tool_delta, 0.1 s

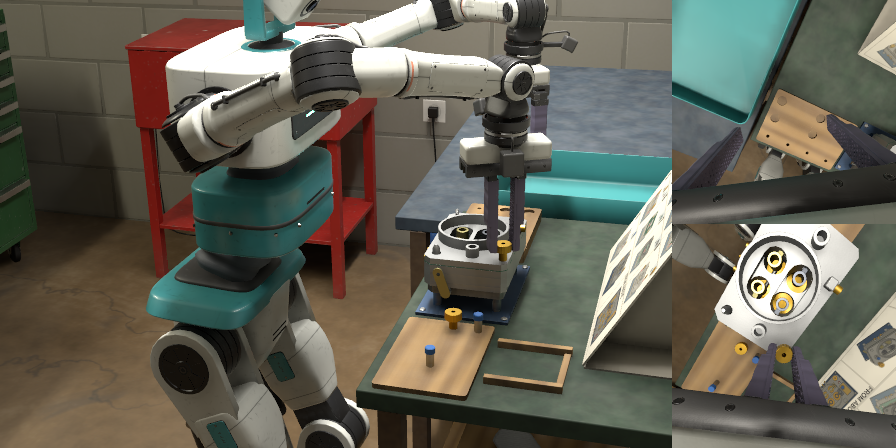R 232 667 1524, 0 100 0, 99 0 14, 23. L 317 646 1900, 0 100 0, 26 0 -97, 128. Base. Camera 794, -1 38 92, 100 4 0

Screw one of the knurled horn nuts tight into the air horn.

R500500500500500498511 L500500500 B500500500
